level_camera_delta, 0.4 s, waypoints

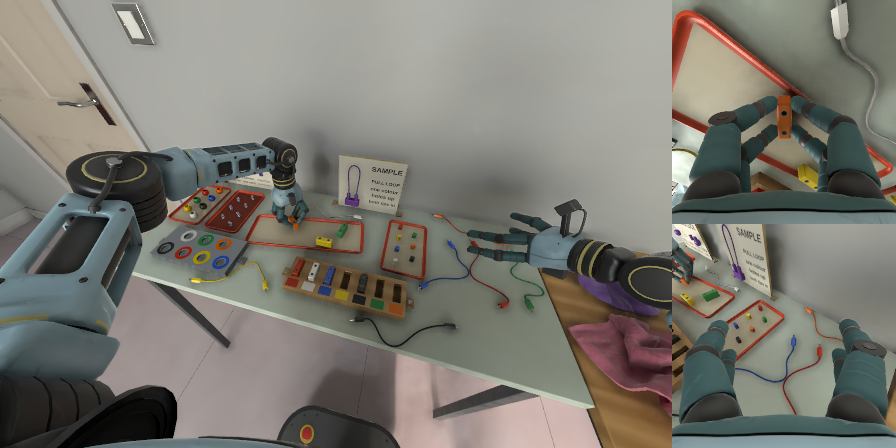R 351 362 332, -37 47 80, 91 0 41, 112, tips 19 -66 131, 19 66 131, -19 66 131, -19 -66 131. L -138 487 505, 0 100 1, 86 0 51, 11, tips 19 13 130, 19 -14 130, -19 -13 131, -19 14 131. Base. Camera 515, 0 71 70, 100 0 0

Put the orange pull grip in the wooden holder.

Rt500500500i500500500m500500500r500500500 L511454491500506500489t500492497i500514494m500515494r500485493 B500500500
